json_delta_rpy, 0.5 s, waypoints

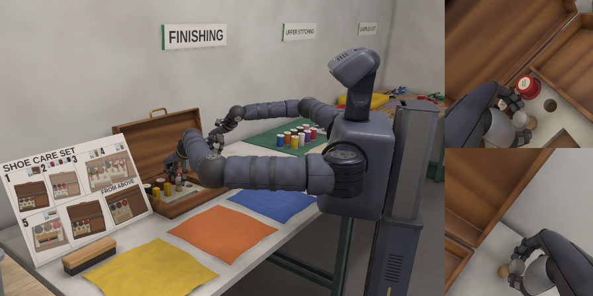R 629 -447 64, 0 0 -100, 91 -41 0, 21, tips 15 27 124, 24 62 125, 7 64 125, -10 40 61, -21 40 55. L 647 -62 71, 0 0 -100, -85 53 0, 38, tips 15 -20 125, 24 -74 126, 6 -74 125, -10 -40 66, -22 -40 59. Base. Camera 85 1201 680, 28 -90 -33, -95 -31 3

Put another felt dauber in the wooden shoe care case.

{"right": {"position": {"x": -1.4, "y": 0.8, "z": 18.7}, "grip": 0.06, "thumb": {"thumb_x": 2.0, "thumb_y": 13.0, "thumb_z": -3.0}, "index": {"index_x": -1.6, "index_y": -7.8, "index_z": -1.9}, "middle": {"middle_x": -0.6, "middle_y": -5.5, "middle_z": -1.9}, "ring": {"ring_x": 0.0, "ring_y": 0.9, "ring_z": -3.9}, "little": {"little_x": -0.3, "little_y": 0.8, "little_z": -3.2}}, "left": {"position": {"x": -0.1, "y": 2.0, "z": 20.9}, "grip": 0.64, "thumb": {"thumb_x": 0.0, "thumb_y": 12.0, "thumb_z": 0.0}, "index": {"index_x": 0.0, "index_y": -12.0, "index_z": 0.0}, "middle": {"middle_x": 0.0, "middle_y": -12.0, "middle_z": 0.0}, "ring": {"ring_x": 0.0, "ring_y": 0.0, "ring_z": 0.1}, "little": {"little_x": 1.0, "little_y": 1.0, "little_z": 0.0}}, "base": {"forward": -0.2, "left": 0.0, "turn_left": 0.0}}
